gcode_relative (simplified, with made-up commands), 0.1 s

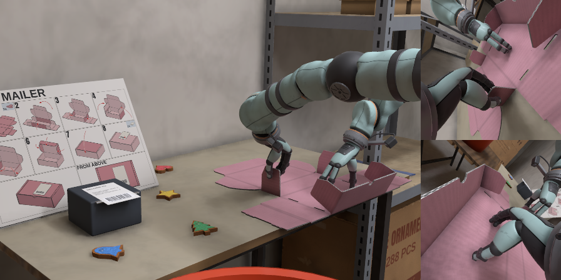R 560 -45 14, 0 1 -100, 21 98 1, 70, tips 12 -3 104, 18 80 105, 3 80 104. L 664 90 57, 26 -1 -97, 3 100 0, 15, tips 13 -26 104, 18 -53 105, 4 -55 105. Base. Camera -171 1102 471, 70 -67 -25, -69 -73 1

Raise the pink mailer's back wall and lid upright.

T1 G91 G1 X0.0 Y0.0 Z0.0 A0.0 B0.0 C0.0 S71.8
T2 G91 G1 X0.0 Y0.0 Z0.0 A0.0 B0.0 C0.0 S8.9
T2 M100 (thumb) -0.3 -2.6 -0.9
T2 M100 (index) 0.3 3.1 0.0
T2 M100 (middle) 0.0 2.7 -0.6
